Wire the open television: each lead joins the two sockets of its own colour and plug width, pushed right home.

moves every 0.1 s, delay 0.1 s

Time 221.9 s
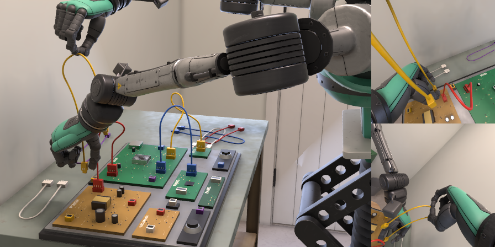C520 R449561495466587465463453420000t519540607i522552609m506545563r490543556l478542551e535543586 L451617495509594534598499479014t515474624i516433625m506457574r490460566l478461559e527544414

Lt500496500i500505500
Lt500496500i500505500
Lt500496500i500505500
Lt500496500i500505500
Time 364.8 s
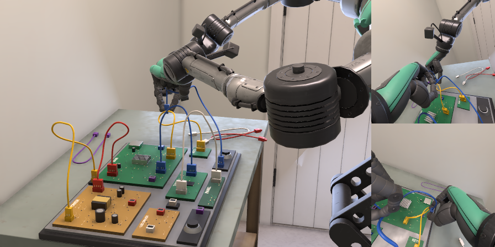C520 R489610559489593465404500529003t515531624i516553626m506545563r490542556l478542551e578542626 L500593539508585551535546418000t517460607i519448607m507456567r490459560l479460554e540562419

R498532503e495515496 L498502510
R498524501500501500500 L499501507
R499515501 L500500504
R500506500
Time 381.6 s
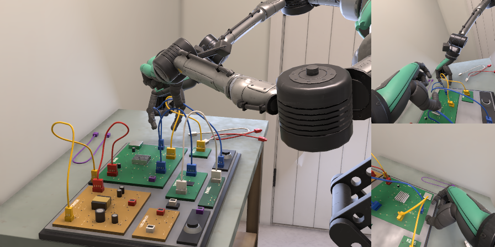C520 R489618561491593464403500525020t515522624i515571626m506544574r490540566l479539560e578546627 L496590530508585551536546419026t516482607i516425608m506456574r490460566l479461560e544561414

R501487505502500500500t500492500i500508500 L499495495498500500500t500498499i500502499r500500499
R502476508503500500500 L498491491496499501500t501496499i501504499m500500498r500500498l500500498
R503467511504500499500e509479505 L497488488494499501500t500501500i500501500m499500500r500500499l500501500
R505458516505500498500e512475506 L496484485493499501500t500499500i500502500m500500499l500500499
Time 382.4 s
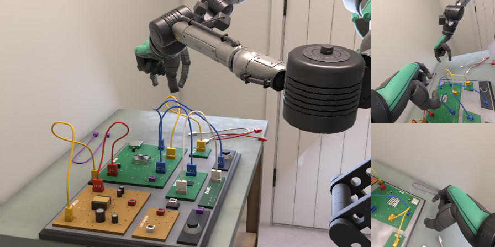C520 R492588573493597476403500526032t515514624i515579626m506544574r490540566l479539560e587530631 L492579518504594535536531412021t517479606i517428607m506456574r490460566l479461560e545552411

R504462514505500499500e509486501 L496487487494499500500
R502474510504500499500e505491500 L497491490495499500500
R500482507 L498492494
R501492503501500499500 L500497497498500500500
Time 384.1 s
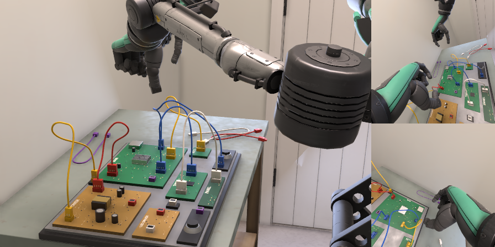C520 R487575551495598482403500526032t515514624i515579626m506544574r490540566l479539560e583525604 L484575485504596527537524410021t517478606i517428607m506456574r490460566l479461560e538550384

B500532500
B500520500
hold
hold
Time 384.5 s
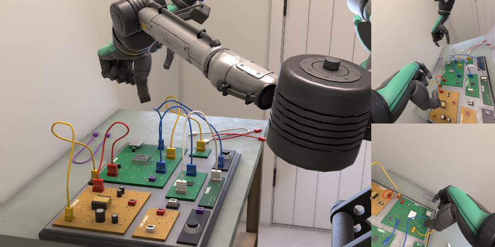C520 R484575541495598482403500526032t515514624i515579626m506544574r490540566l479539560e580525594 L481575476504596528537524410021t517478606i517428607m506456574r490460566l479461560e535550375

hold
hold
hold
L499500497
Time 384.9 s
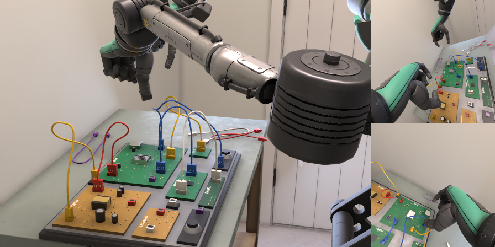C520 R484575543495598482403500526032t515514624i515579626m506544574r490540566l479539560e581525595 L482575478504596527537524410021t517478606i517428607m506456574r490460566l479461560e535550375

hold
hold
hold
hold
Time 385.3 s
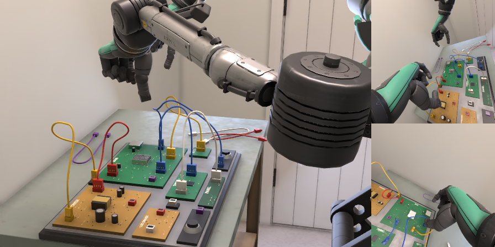C520 R484575543495598482403500526032t515514624i515579626m506544574r490540566l479539560e581525595 L482575477504596527537524410021t517478606i517428607m506456574r490460566l479461560e535550375

hold
Rt500496501i500505501
Rt500487502i500515501
Rt500479500i500522499
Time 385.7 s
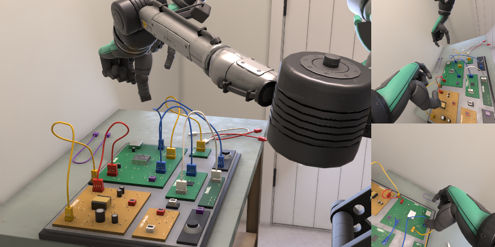C520 R484575542495598482403500526040t515509625i515585627m506544574r490540566l479539560e581525595 L482575477504596527537524410021t517478606i517428607m506456574r490460566l479461560e535550375

Rt500479498i500520497
Rt500486497i500512497
hold
hold
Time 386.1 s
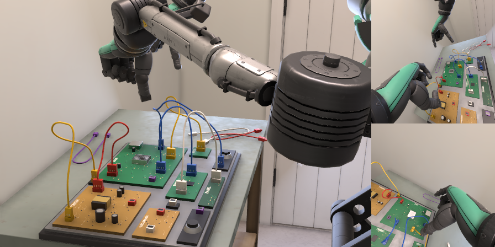C520 R484575542495598482403500526070t515489623i515605624m506544574r490540566l479539560e581525595 L482575477504596527537524410021t517478606i517428607m506456574r490460566l479461560e535550375

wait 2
Lt500501501i500500502
Lt501505508i499494510
Lt501514516i498481517
Lt500525516i498475514
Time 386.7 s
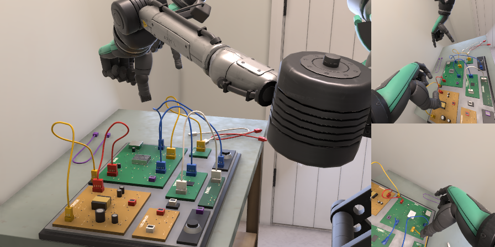C520 R484575542495598482403500526071t515488623i515605624m506544574r490540566l479539560e581525595 L482575477504596527537524410030t518483614i515420618m506456574r490460566l479461560e535550375

Lt497528509i500475506
Lt500521501
Lt498510499
Lt499504499
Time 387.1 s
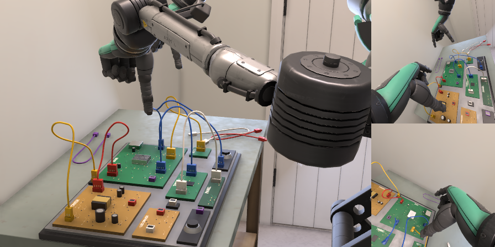C520 R484575542495598482403500526071t515488623i515605624m506544574r490540566l479539560e581525595 L482575477504596527537524410070t517511623i515396624m506456574r490460566l479461560e535550375

hold
hold
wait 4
R496505501t500507502i500493502 L500503501500497499500t500498501i500502501
R491513502t500513502i500487502 L499509502500492497500t500492501i500508501
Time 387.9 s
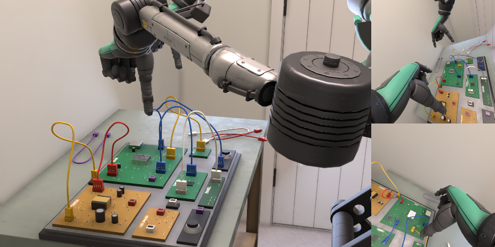C520 R484576543495598482403500526070t515489623i515604624m506544574r490540566l479539560e580526595 L482575478504596527539524411071t515512623i515396624m506456574r490460566l479461560e535550375

R483524504499501500500t500515500i500483497 L498517504499486495500t500488501i500512501
R475533506499502500500t500512497i500488495 L497523506499481493500t500488501i500513500
R468542508499502501500t500509492i500490488 L496529508500476492500t500487500i500511500
R465547508499502501500t501511485i501489485e474517485 L495533509500472491500t500487500i500512500
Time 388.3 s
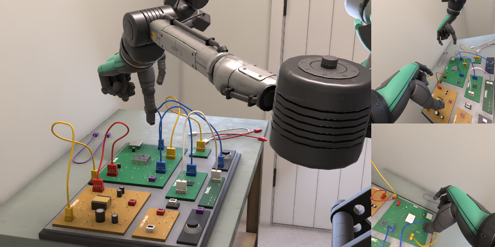C520 R474589545495598481404501528043t515506622i515585620m506544574r490540566l479539560e573531592 L480585480506596527563518424049t515498624i515412625m506456574r490460566l479461560e535551375

R463550509499503501500t501510485i501489488 L495535509501471490500t500488500i500512500
R463550509498503501500t501511489i501490494 L495534508502471490500t500488500i500510500
R463551509498503501500t501512495i501491498 L496533508502471491500t500495500i500503500
R464549509i502488500 L496530507503473492500t500501500i500501500
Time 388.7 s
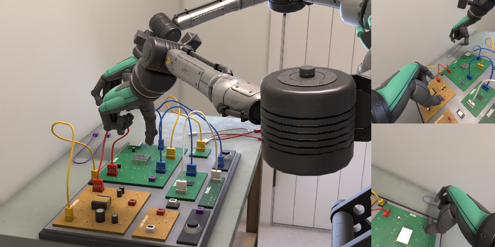C520 R458610548494597478405501531023t516520607i517571608m506544574r490540566l479539560e561542583 L479600484508594532590507457029t515484624i515424626m506456574r490460566l479461560e532555379

R467544508499502502500t501510500i501489500 L497525505503478493500t500498500i500501500
R472538507499502502500i501495500e480528470 L498518504502484495500t500499500i500503500
R479527505500502502500i500497500 L499510502501491498500t500493499i500507499m500500498r500500498l500500499
R486516503t500504500 L500504501500496499500t500499500i500501500m500500501r499500500l501500500
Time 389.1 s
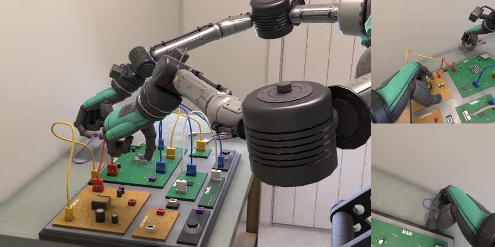C520 R446627551493597477406501533008t517530607i518562608m506544574r490540566l479539560e552555570 L478608486507593537598501481027t515483624i515426625m506456574r490460566l478461559e530559383

R493507502500501501500t500498498i501494498m500500499r500500499l500500499 L500501500t500499500i500499500m500500501r500500501
Rt500499500i500499500m499500500r499500500l500501500 Lm500500501r500500501
Rt500502500r500500501
Rt501507498i501495498m500500499r500500499l501500499
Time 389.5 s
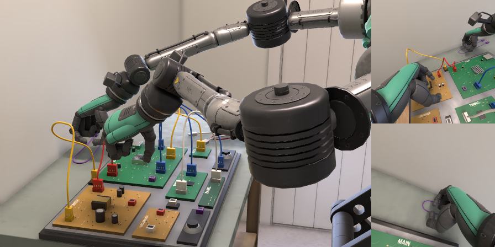C520 R444629552492597477406500534007t517530607i518560608m506544574r490540566l478539559e551557568 L477609486507593536598500482026t515482624i515425625m506456574r490460566l479461560e529560383

Rt500501500i500501500m500500501r500500501l501500500
Rt500501500
Rm500500501r500500501l500500501
R500499500
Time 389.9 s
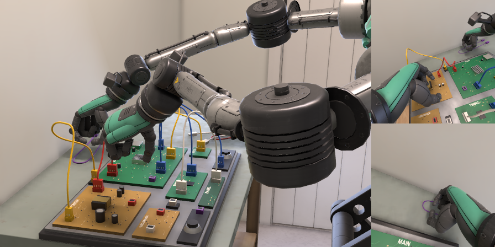C520 R444629552492597477406500534003t518533606i518560608m506544575r490540566l479539560e551557568 L477609486507593536598500481026t515482624i515425625m506456574r490460566l479461560e529560383

hold
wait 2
R499504499500501500500
R499510498500502500500
R499516497500503500500
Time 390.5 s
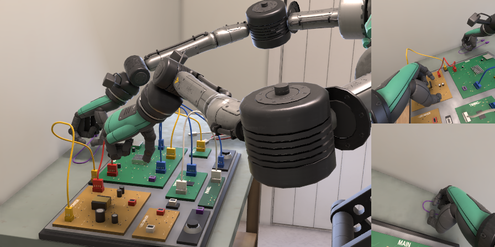C520 R443631551492597477406500535003t518533606i518561608m506544574r490540566l479539560e551558566 L478608486507593536598500481026t515482624i515425625m506456574r490460566l479461560e529559383

R499519498500503500500
R499517498
R500513500
R500509500
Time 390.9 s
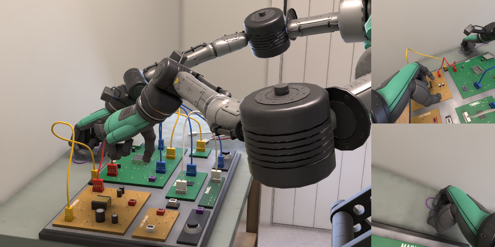C520 R443638551491597477407500538003t518533606i518561608m506544574r490540566l479539560e550563563 L477609486507593536598500481026t515482624i515425625m506456574r490460566l479461560e529560383

R500506500
R500503500
hold
hold
Rt500504501i500496501
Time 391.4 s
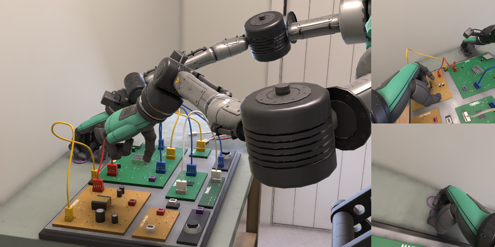C520 R443639551491597477407500538003t518534606i518561607m506544574r490540566l479539560e550564562 L478608486507593536598500481026t515482624i515425625m506456574r490460566l479461560e529559383

hold
Ri500495500
Rt500502500i501495500
Ri501495500
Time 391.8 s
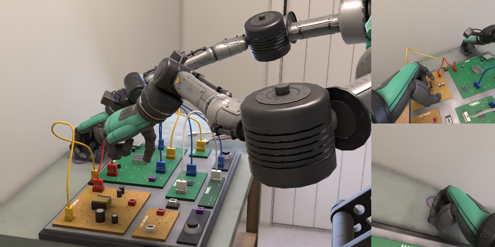C520 R443639551491597477407500538000t518537606i519556608m506543574r490540566l479539560e550564562 L478608486507593536598500481026t515482624i515425625m506456574r490460566l479461560e529560383

Rt500501500i501495500
Rt500502500
Rt499503500i500496499
Ri500496499
Rt499504500
Rt500501499i500498499r500500499
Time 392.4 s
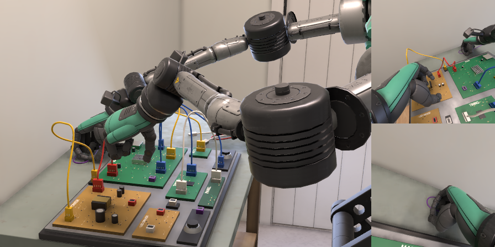C520 R443639551491597477407500538000t518539606i519552608m506543574r490540566l479539559e550564562 L478608486507593536598500481026t515482624i515425625m506456574r490460566l479461560e529560383

Rt500504498i501495497m500500498r500500498l500500498
Rt501507496i502492495m500500497r500500497
Rm500500497r500500497l501500497
Rm500500497r500500497
Rm500500497r500500497l501501497
R500503499m500500497r500500497
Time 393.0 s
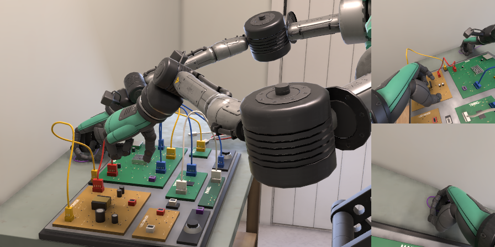C520 R443639551491597478407500538000t518539606i520551608m506543570r490540562l479539556e550564562 L478608486507593536598500481026t515482624i515425625m506456574r490460566l479461560e529560383

Rm500500497r500500497l500500498
R501503499500500500500m500500497r500500497l500500498
Rm500500497l500500498
R501500500m500500497r500501497l500501498
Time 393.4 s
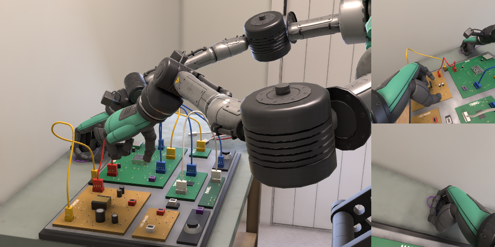C520 R443639551490597478407499538000t518539606i520551608m506544566r490540559l479540553e550564562 L478608486507593536598500481026t515482624i515425625m506456574r490460566l479461560e529560383

R501495500m500500497l500501498
R501485501500499500500m500501498
R501472504500498502500t500506497i500494496r499501499l500501499
R504462508500495503500t500504498i500496497m500501499e508475525 L501499500
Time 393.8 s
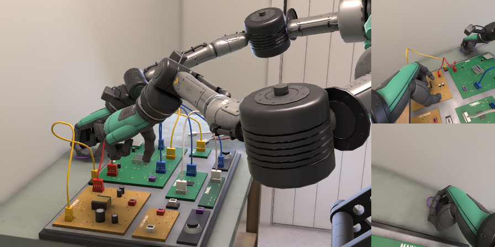C520 R443633551490597478407499537000t518539606i520551608m506544563r490541557l478541551e551560566 L477609486507593536598500481026t515482624i515425625m506456574r490460566l479461560e529560383

R506455511500492504500m500500501r499502500
R509452516499489506500t500504498r500501501l500500501
R511453522499486508500i501495497
R513456527499484509500t500505497
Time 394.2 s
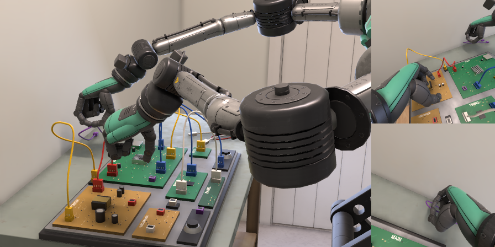C520 R446614558485596475403490522000t518539606i520552608m506544564r490542557l478542552e559551580 L478608486507593536598500481026t515482624i515425625m506456574r490460566l479461560e529559383

R514461531499482510500t500506497i501494496m500501499r500501499l501500499
R515464531498480511500t500507496i501493495
R515464528498479512500
R514461521499479512500r500500499
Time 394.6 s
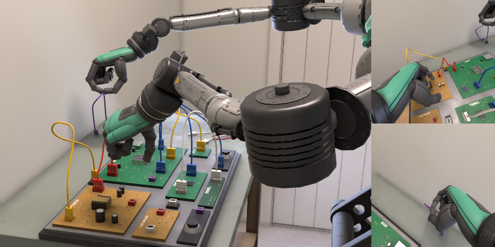C520 R452597570478592468403475495000t518539606i519552608m506545563r490543556l479542551e570554591 L478608486507593536598500481026t515482624i515425625m506456574r490460566l479461560e529559383

R514456512499479512500
R513455505499481511500e505497505
R511458501499483510500 Le499496500
R508466500499487508500
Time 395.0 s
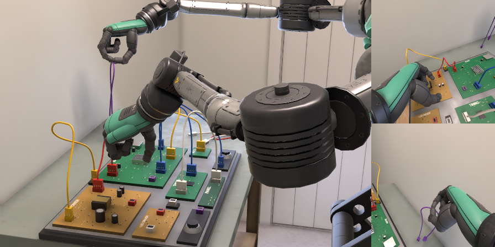C520 R457578573473587460414459469000t518539606i519552608m506545563r490543556l479542551e573554594 L478608486507593536598500481026t515482624i515425625m506456574r490460566l479461560e529559383

R505477499499491505500
R503488500500494502500i501493496
Rt500504498i501495497
Rt500503498i501496497m500500501r500500501l500500501
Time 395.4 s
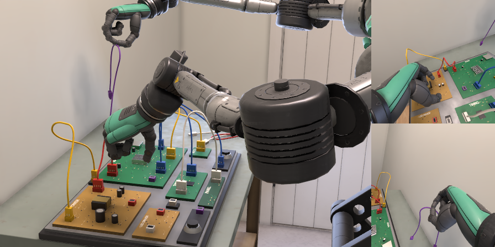C520 R459571573472586457420455461000t518539606i519552608m506545563r490543556l479542551e572553593 L478608486507593536598500481026t515482624i515425625m506456574r490460566l479461560e529558383

Rm500499502
Rr500499502l500499502
Ri501496498
Rm500500501
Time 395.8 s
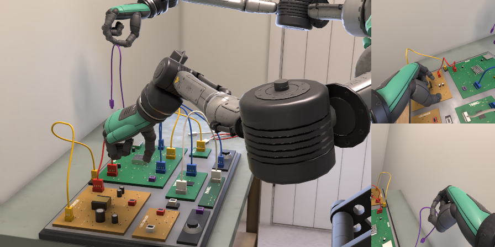C520 R459572573472586457420455461000t518539606i519552608m506544565r490542558l478541553e572553593 L478608486507593536598500481026t515482624i515425625m506456574r490460566l479461560e529558383

hold
hold
hold
hold
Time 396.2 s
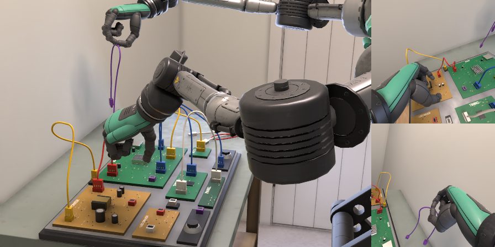C520 R459572573472586457419455461000t518538606i520551608m506544565r490542558l478541553e572553593 L478608486507593536598500481026t515482624i515425625m506456574r490460566l479461560e529558383

hold
hold
hold
hold
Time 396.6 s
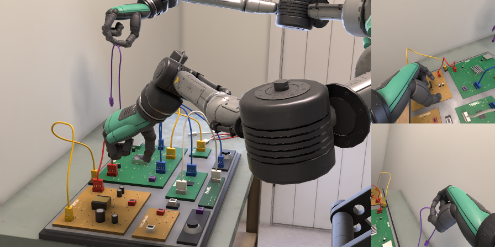C520 R459572573472586457419455461000t518538606i520551608m506544565r490542558l478541553e572553593 L478608486507593536598500481026t515482624i515425625m506456574r490460566l479461560e529558383

hold
hold
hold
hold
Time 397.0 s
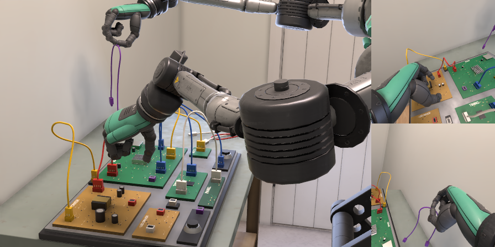C520 R459572573472586457419455461000t518538606i520551608m506544565r490542558l478541553e572553593 L478608486507593536598500481026t515482624i515425625m506456574r490460566l479461560e529558383

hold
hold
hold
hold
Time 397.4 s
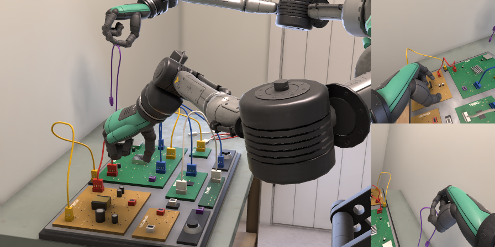C520 R459572573472586457419455461000t518538606i520551608m506544565r490542558l478541553e572553593 L478608486507593536598500481026t515482624i515425625m506456574r490460566l479461560e529558383

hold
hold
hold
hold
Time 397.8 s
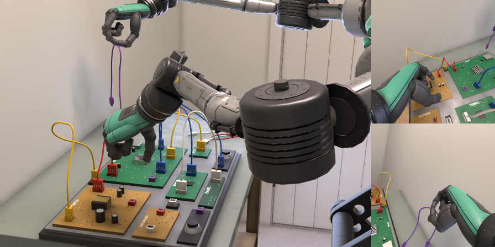C520 R459572573472586457419455461000t518538606i520551608m506544565r490542558l478541553e572553593 L478608486507593536598500481026t515482624i515425625m506456574r490460566l479461560e529558383

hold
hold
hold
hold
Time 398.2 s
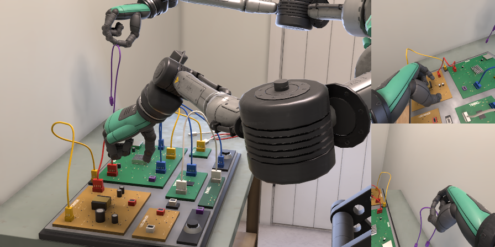C520 R459572573472586457419455461000t518538606i520551608m506544565r490542558l478541553e572553593 L478608486507593536598500481026t515482624i515425625m506456574r490460566l479461560e529558383

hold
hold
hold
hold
